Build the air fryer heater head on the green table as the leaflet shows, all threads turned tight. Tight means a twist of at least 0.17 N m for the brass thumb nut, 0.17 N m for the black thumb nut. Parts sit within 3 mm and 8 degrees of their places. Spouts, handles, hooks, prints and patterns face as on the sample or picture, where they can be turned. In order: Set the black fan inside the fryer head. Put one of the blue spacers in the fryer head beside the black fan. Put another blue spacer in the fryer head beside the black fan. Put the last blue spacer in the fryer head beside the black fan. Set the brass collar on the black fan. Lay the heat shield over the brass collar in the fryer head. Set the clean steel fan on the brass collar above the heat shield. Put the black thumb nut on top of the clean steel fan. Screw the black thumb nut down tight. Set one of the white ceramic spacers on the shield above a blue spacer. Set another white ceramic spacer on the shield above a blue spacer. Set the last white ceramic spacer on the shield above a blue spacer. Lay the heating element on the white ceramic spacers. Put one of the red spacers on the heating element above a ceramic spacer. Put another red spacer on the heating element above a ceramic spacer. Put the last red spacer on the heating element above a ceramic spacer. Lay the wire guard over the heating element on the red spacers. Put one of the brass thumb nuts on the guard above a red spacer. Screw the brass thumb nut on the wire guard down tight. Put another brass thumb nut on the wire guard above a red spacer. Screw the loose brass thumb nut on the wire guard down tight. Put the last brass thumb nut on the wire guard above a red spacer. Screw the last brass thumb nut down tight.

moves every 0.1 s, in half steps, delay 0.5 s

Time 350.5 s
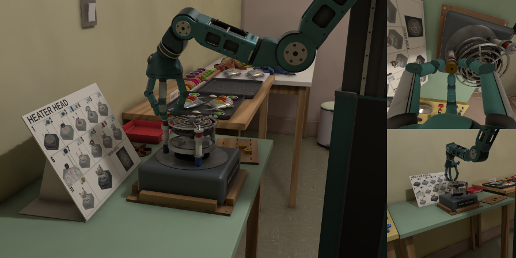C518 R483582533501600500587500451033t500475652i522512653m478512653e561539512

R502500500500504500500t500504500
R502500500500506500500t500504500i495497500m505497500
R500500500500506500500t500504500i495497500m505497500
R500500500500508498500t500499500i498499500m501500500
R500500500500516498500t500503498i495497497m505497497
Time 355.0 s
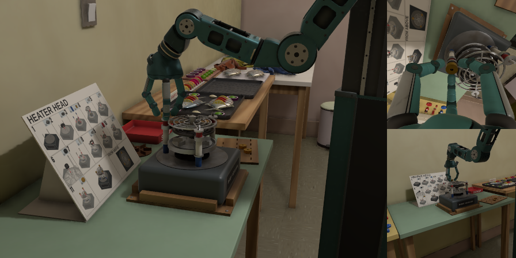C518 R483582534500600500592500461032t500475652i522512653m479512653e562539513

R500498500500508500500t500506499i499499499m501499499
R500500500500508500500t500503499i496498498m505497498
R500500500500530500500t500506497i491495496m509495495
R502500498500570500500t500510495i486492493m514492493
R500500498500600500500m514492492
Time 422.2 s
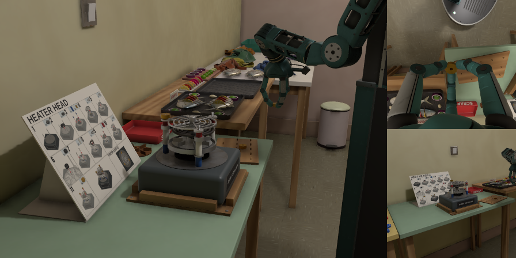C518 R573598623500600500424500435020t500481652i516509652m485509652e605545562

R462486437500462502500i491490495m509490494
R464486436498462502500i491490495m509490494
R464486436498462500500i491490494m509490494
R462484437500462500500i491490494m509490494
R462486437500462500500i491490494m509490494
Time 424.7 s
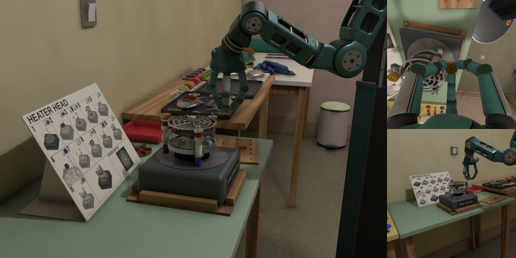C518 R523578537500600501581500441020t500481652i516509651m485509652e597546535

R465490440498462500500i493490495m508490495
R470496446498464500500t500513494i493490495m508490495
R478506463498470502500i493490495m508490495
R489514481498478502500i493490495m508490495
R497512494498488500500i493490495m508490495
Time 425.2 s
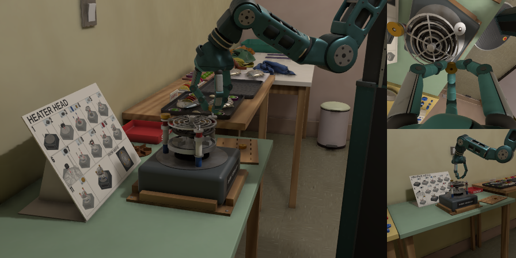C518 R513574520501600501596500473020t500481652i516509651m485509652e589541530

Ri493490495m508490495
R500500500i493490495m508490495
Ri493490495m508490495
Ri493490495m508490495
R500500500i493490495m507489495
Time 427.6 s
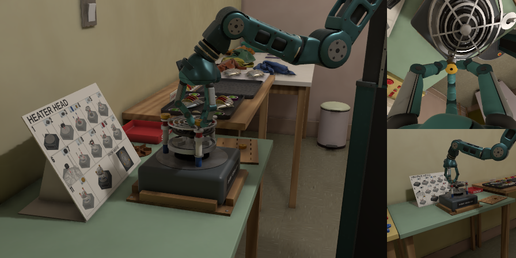C518 R505581510500600500600500504020t500481652i516509651m485509652e584539528

R500500500500520498500i493489495m507489495
R500502498500562498500i493489495m507489495
R500502498500596500500i493490496m507489495
R500500498500608500500i493490496m507489495
R500502498500612500500i493490496m507489495
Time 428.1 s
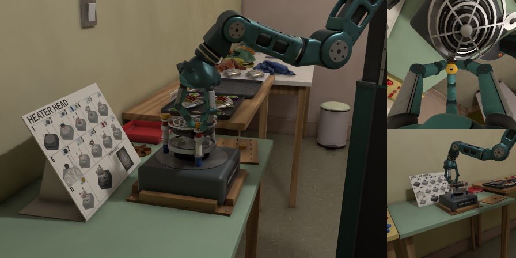C518 R505582510499600500600501504020t500481652i516509651m485509652e585539528

R498502498502612498500i493489495m507489495
R498500498502612498500i493489495m507489495
R498500500500612500500i493489495m507489495
R498500500500610500500i493489495m507489495
R498500500500606498500i493489495m507489495
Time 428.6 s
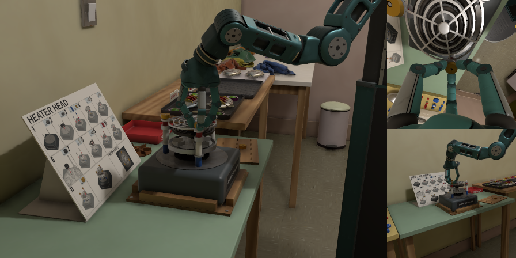C518 R505582510500600499586500448020t500481652i516509652m485509652e581536523

R498500500500590498500i493489495m507489495
R500500500500554498500i493489495m507489495
Ri493489495m507489495
R500500500i493489495m507489495
R500500500500500500500i493489495m507489495
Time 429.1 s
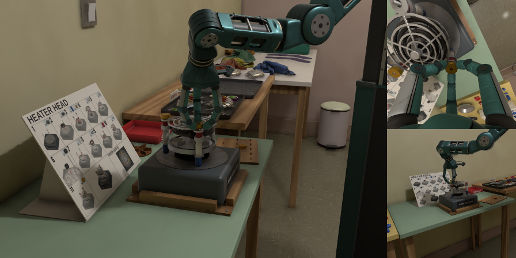C518 R505582510499600500502500400020t500481652i516509652m485509652e567521516

Ri493489495m507489495
Ri493489495m507489495
R500500500500498500500t500508496i495493497m505493497
R502498500500496500500t500502499i499498499m501498499
R502498502500492500500t500499500i501500500m499500500
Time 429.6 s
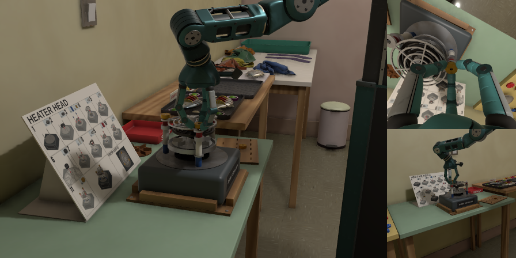C518 R505582510500600500460500408020t500482652i516509652m485509652e558510515

R502498502500484500500t500499500i501501500m499501500
R502500500500466500500t500498500i502501500m499501500
R502500500500434500500t500498500i502501500m498501500
R500500500500408500500t500496500i503502500m497502500
R502500500500396500500i501501500
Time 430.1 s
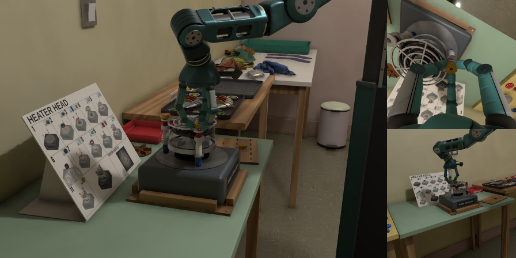C518 R505582510500600500462500408022t500481652i517510652m484509652e559511515

R502500500500394500500i501501500m497502500
R500500502500394502500
R500500502500394502500i501501500
R500500502500394500500
R500500502500394500500
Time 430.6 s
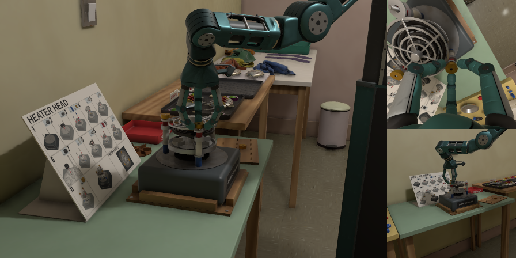C518 R505582510500600500515500401029t500477652i520512652m481511652e567522516

R500500502500394500500
R500500500500406502500
R500500500500444502500
R500500502
hold
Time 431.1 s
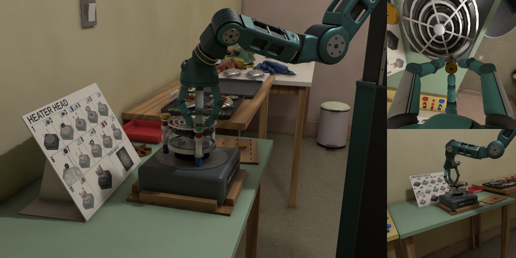C518 R505582510501600500590499456032t500475652i521512652m479512652e581535523

hold
hold
R500500500500502500500t500501500m501499500
R500502500500504500500t500505500i497498500m504498500
R500502500500506500500
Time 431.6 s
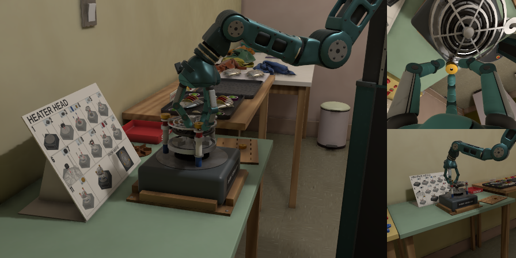C518 R505582510500600500600500509033t500475652i521512652m479512652e585539528

R500500500500506500500t500505500m504498500
R502498500500508500500t500505500i497498500m504497500
R502500500500516500500t500499500i497498501m505497500
R502500500500552498500t500499500i497498501m500500499
R502500500500590498500i496498500
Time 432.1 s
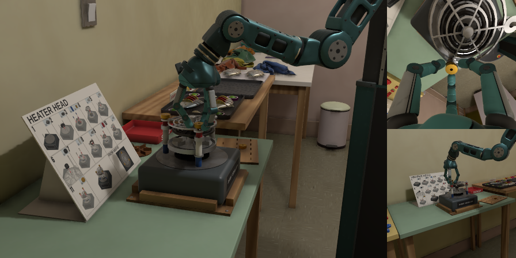C518 R505582510500600500600500506029t500478652i520512652m480511652e585539528

R500500500502610500500t500507498i497498498m505497498
R498500498502614502500t500511496i493496496m511493496
R498500498500614500500t500513495i489494493m515491493
R498498498500614500500t500511495i488493493
R498498498500614500500
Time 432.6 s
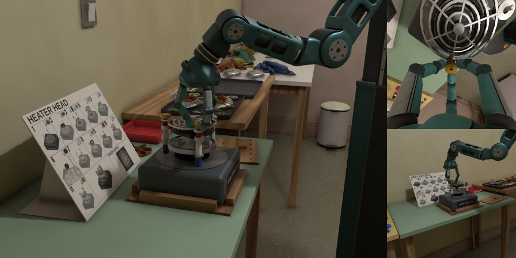C518 R505582510501600500598499479024t500478653i517510653m483510653e584538527

R498498498500612500500
R498498500500606500500m514492493
R496498501500600500500
R498498500500570500500i489494495
R498498502500532500500
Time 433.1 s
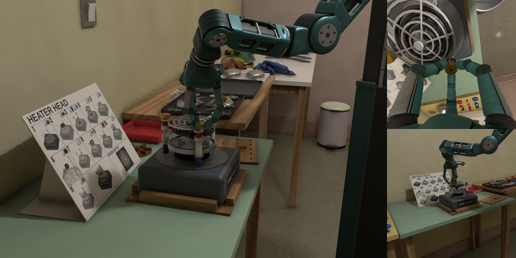C518 R505582510500600500532500405020t500481653i515509652m484509653e574529519

hold
hold
R498498502498498500500t500509496i490495494m514493493
R498498502498494500500t500504499i495498498m506497498
R498498502498484500500t500499500i501500500m499500500
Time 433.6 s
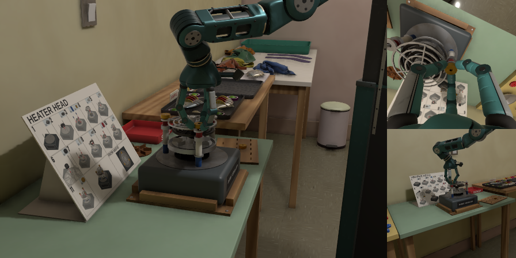C518 R505582510500600501454501411020t500482652i515509652m484509653e558510515

R498498500498470500500
R498500500498438500500t500498500i501501500m499501500
R500502500498406500500t500498500i501501500m498501500
R500500500500390500500t500497500i503502500m497502500
R502500500500390500500t500496499i504502499m496502499
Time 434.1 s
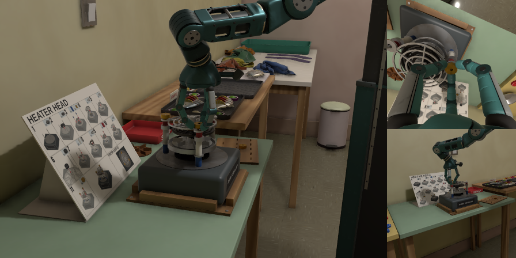C518 R505582510500600501456501410021t500481653i516509652m483510653e558509515

R502500500500390500500i503502500
R502502500500390500500m498501500
R500502500500390500500
R500500502500390502500
R500500502500390502500
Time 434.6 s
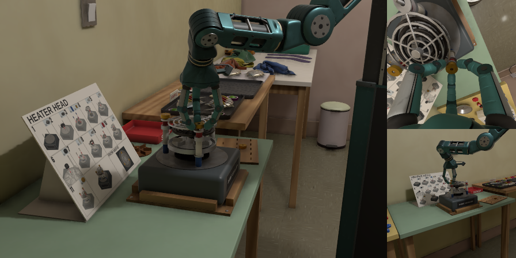C518 R505582510500600500525500403028t500477653i519511653m481511653e569524517

R500500502500396500500
R500500502500434500500
hold
R500500500500496500500
R500500500
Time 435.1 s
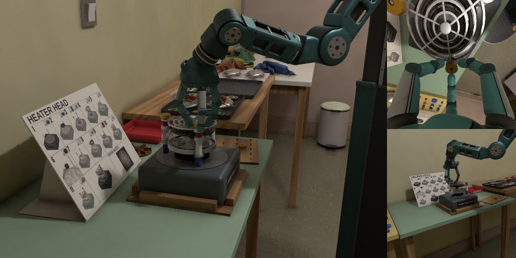C518 R505582510500600500595500469033t500475652i521512653m478513653e582536524

hold
hold
hold
R502500500500502500500t500504501i495497500m505497500
R502500500500504500500
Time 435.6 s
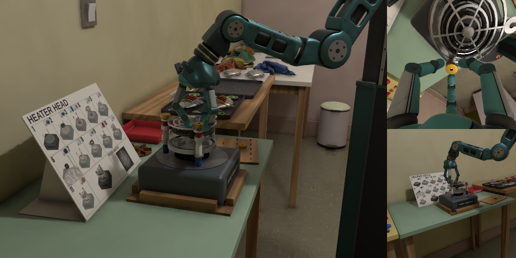C518 R505582510500600500600500508033t500475652i521512653m478513653e585539528

R500500500500506500500t500504500m505497500
R500500500500506500500t500506500i495497500m505497500
R500500500500508500500t500506500i495497500m501499500
R500500500500516500500t500501499i499499499m502499499
R500502500500552498500t500504497i494497496m507496496
R502502498500590498500t500507496i490494494m512493494
R500500498500610500500
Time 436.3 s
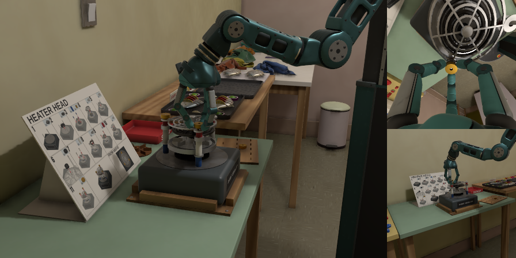C518 R505582510500600500600500505025t500478653i517510653m482510653e585539528

R500500500500614502500t500509496i490494495m512493494
R500500500502616500500t500510496i489494494m512493494
R500500500502616500500i488493494m513492494
R500498500500614500500
R500498500500612500500
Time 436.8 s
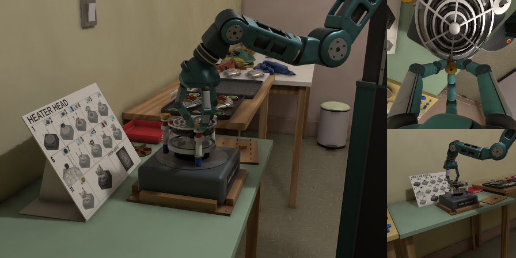C518 R505582510501600500595499469021t500480652i516509652m483510653e583537525

R500498500500606500500
R500500500500596500500
R500498500500572498500
R502498502500536498500
R502500502500510500500
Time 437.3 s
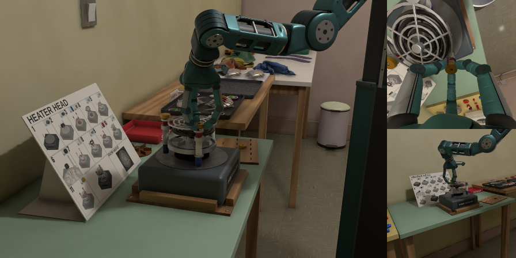C518 R505582510500600500521500402020t500481652i515509652m484509653e570525517

hold
R502498500
Rt500505498i494496497m507496497
R502500500500496498500t500499500i500500501m501500500
R502500500500488500500i501500500m499500500
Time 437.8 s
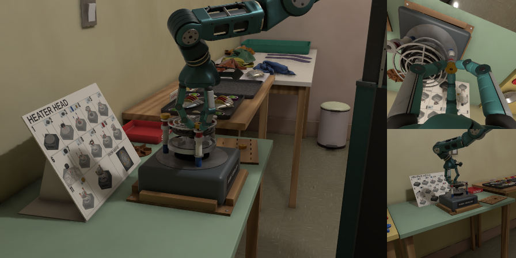C518 R505582510500600500452500412020t500481652i516509652m484509653e557507515

R502500500500478500500t500498500i501501500m499501500
R502500500500454500500i502501499m498501499
R500500500500422500500t500497500i502501500
R500502500500398500500t500496500i504503500m496502500
R502500500500390502500t500497500m496502500
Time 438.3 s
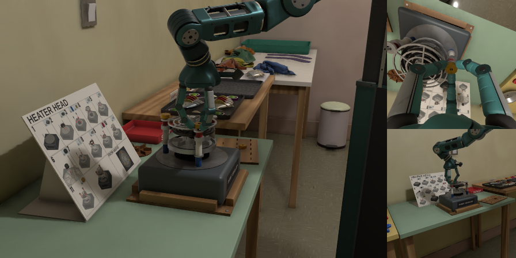C518 R505582510500600500452500412021t500480652i516509653m483510653e557507515

R502500502500388502500
R502500502500388500500
R500500502500388500500
R500500500500388502500
R500500502500388502500
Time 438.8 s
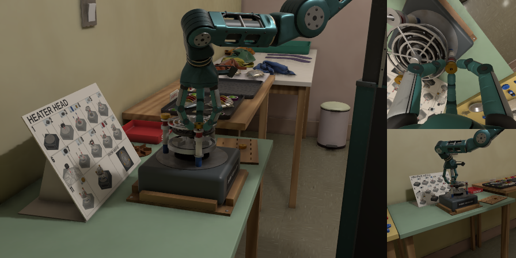C518 R505582510500600499493499400027t500477652i518511653m481511653e567521516

R500500502500388500500
R500500502500414502500
R498498500500456502500
R500500500
hold
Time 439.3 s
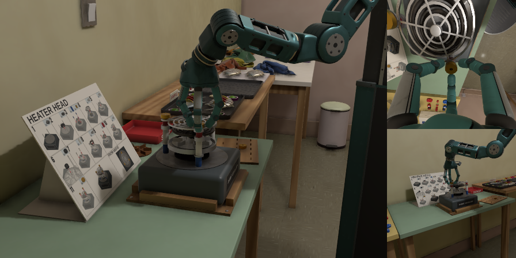C518 R505582510501600500587499450033t500475652i522512653m478513653e581536523

hold
hold
hold
R502500502
hold
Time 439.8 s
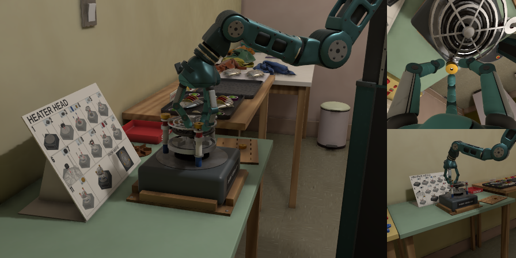C518 R505582510500600500600500509034t500475652i522513653m478513653e585539528

hold
hold
R500500500500502500500t500505500i495497500m505497500
R500500500500504500500
R500500498500506500500t500505500i495497500
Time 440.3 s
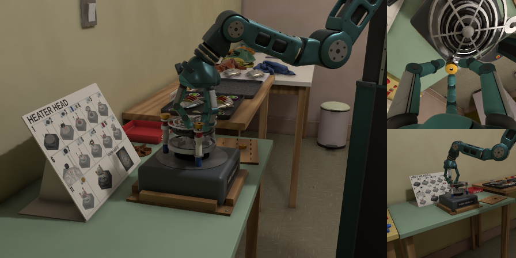C518 R505582510500600500600500508034t500475652i522513653m478513653e585539528

R500500498500506500500t500501500i495497500m505497500
R502500500500508500500i497498500m505497500
R502500500500516500500i499499500m505497500
R502500500500552498500t500505498i494497497m504497497
R500502500500592498500t500509497i490494495m508495495
R500502500500612500500t500510496i489493494m509495494
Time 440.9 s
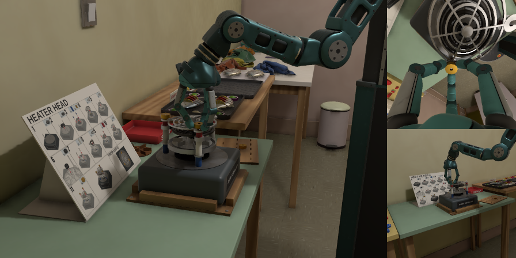C518 R505582510500600500600500505024t500479653i517510653m482510653e585539528

R500500498502616500500t500510496i489493494m510494494
R500500498502616500500t500510496i488493494m512493494
R500498500500616500500i488492493
R500498500500614500500m512493494
R500498500500614500500
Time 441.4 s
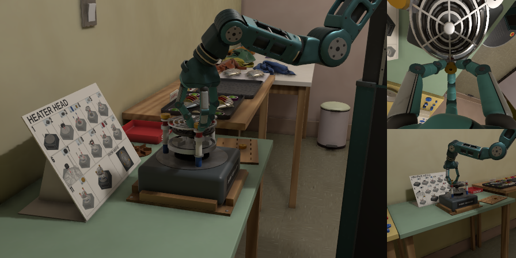C518 R505583510501600499591499459021t500480653i516509653m484509653e583537525

R500498500502604500500
R500498500500594500500
R500498500500574500500
R500498502500540500500
Rt500508497i490493495m510493495
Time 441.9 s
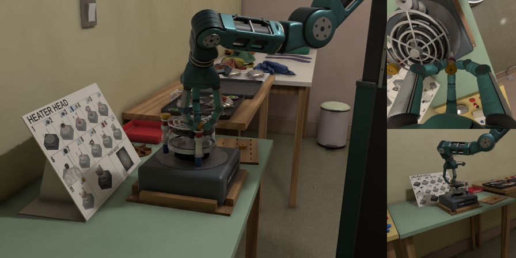C518 R505583510500600499510499400020t500481652i515509652m484509652e570525517

Rt500507497i491494495m509494495
Ri492494496m509494496
Rt500504499i495497498m505497498
R502498500500496498500t500501500i499500500m501500500
R502500500500490500500t500499500i501500500m499500500
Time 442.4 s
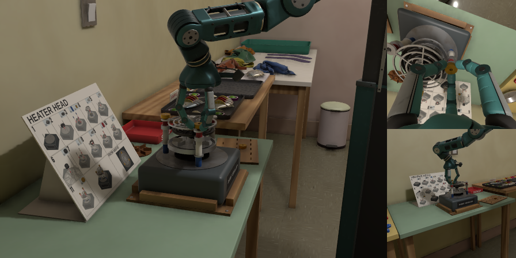C518 R505583510500600500449500414020t500481652i515509652m484509652e557507515

R502500500500480500500t500498499i501501499m499501499
R500500500500458500500t500498499i502501499m498501499
R500500500500424500500t500497500
R502502500500398500500t500496500i504503500m496502500
R502502500500388500500t500497500
R502500500500388500500
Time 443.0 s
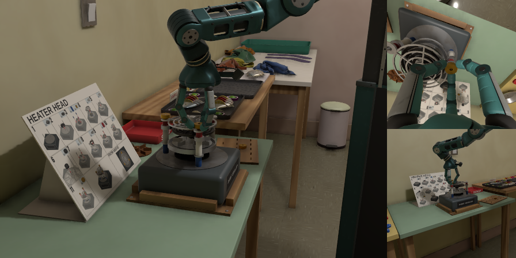C518 R505582510500600500452500412023t500480653i517510653m483510653e557508515

R502498502500388502500
R502500502500388502500
R500500502500388500500
R500500500500388500500
R500500502500386500500
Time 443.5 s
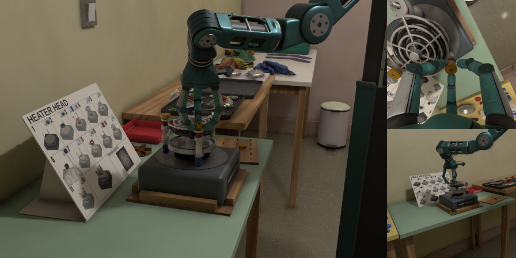C518 R505583510501600499520499402031t500475652i520512652m479512652e570525517

R500500502500408502500
R498498502498452502500
hold
R500500500500498500500
hold
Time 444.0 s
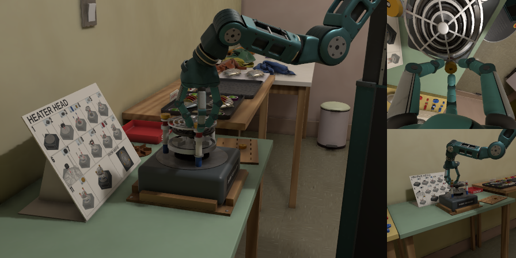C518 R505582510501600500594499466033t500475652i522512652m478513653e583537525

hold
R500502500500502500500t500505500i496497500m504497500
R500502500500504500500
R500500500500506500500m504497500
R500498500500506500500t500505500i495497500m505497500
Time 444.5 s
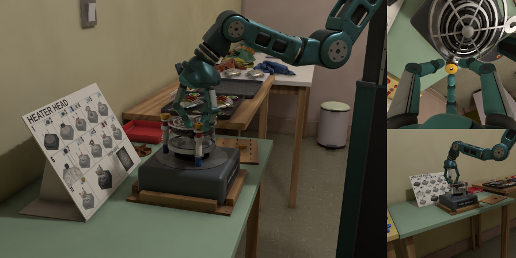C518 R505582510500600500600500508033t500475652i522512652m478513653e585539528

R500500500500508500500t500505500m505497500
R500500500500518500500t500499500i499500500m505497500
R502500500500554498500t500503498i495497497m505497497
R502502500500590498500t500507496i490494494m509495494
R500502500502610500500t500511495i489493494m511494493
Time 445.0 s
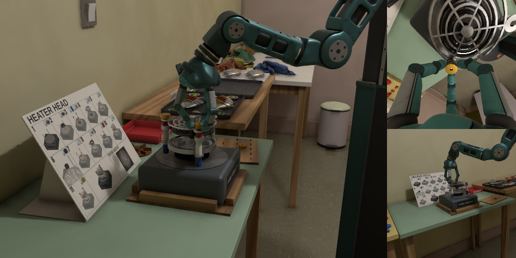C518 R505583510500600500600500506025t500479652i518510653m482511653e585539528

R500500500502614500500t500511495i489493494
R500498500502614500500i490494495
R500498500500614500500i490494495
R500498500500614500500i490494495m511493494
R500498502500614500500
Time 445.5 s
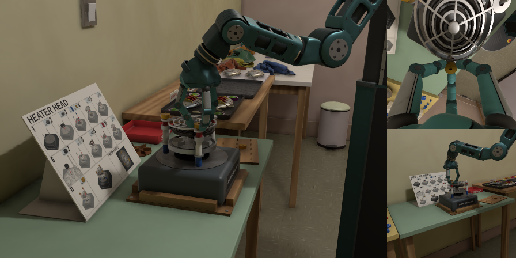C518 R505583510501600499595499469021t500480652i516509652m484509653e583537525

R500498502502604500500
R500498502500594498500
R502498502500572500500
R502498502500538500500i490493495m510493495
Ri490493495m510492495
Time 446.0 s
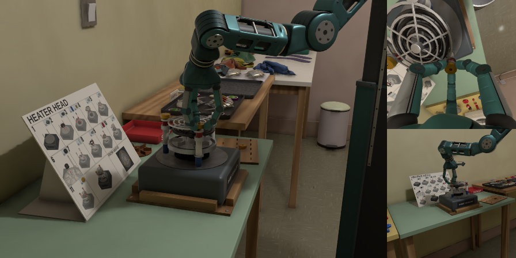C518 R505583510500600499521499402020t500480652i515509652m485509652e570525517

Ri490493495m510492495
Ri490493495m510492494
Rt500506498i494496497m506496497
R502498500500496500500t500501500i499500500m501500500
R502498500500490500500t500499500i501500500m499500500
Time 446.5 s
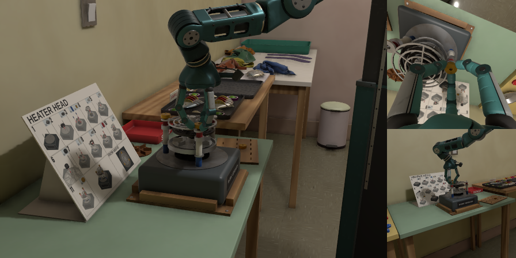C518 R505583510500600500452500412020t500481652i515509652m485509652e557508515

R502500502500480500500t500499500i501501500m499501500
R502500500500458500500t500498499i502501499m498501499
R500500500500424500500t500497499i502501499m498501499
R500500500500398500500t500497500i503502500m497502500
R502500500500390500500t500498500i502501500
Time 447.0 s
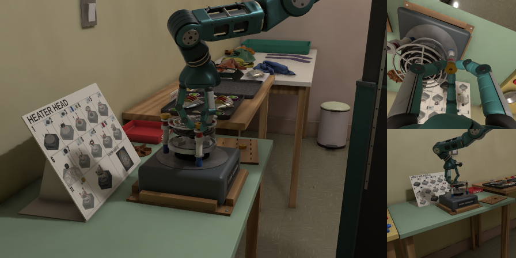C518 R505583510500600500452500412021t500480652i516509652m484509652e557507515

R502500500500388500500i502501500m497502500
R502500502500388500500i502501500m498501500
R500500502500388502500
R500500502500388502500
R500500502500388500500
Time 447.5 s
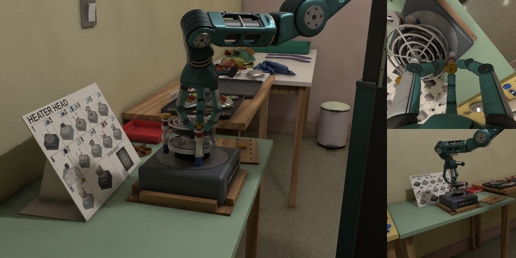C518 R505582510500600500501500400028t500476652i519511652m481511652e566521516

R500500502500388500500
R500500500498410500500
R498500500498452502500
hold
hold
